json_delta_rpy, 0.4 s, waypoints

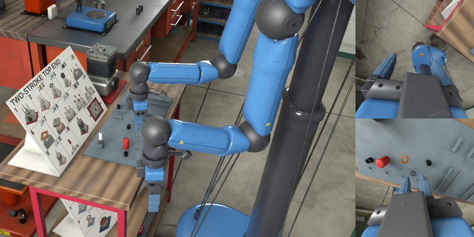R 437 -79 860, 0 0 -100, 30 -95 0, 27. L 347 347 940, 0 0 -100, 17 -99 0, 94. Base. Camera 309 1145 1775, -1 -81 -58, -100 -4 8

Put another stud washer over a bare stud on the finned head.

{"right": {"position": {"x": -2.6, "y": 3.5, "z": -42.6}, "rotation": {"roll": 0.2, "pitch": 0.0, "yaw": 0.4}}, "left": {"position": {"x": 0.4, "y": -0.5, "z": 0.1}}, "base": {"forward": 0.0, "left": 0.1, "turn_left": 0.0}}
